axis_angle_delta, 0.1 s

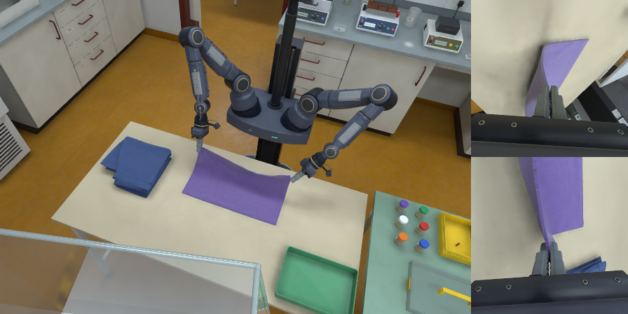R 401 -276 135, 46 9 -88, 89 -3 46, 3. L 407 217 133, 46 -55 -70, 88 13 46, 2. Base. Camera 1384 206 1410, -61 -18 -77, -33 94 5

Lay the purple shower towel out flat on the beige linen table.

right position: -2.0 0.0 -2.1; rotation: 0.57 -0.81 0.13 2.5; gripper: 0.0
left position: -2.0 -0.1 -2.1; rotation: 0.63 -0.73 0.27 2.9; gripper: 0.0
base: 0.0 0.0 0.0
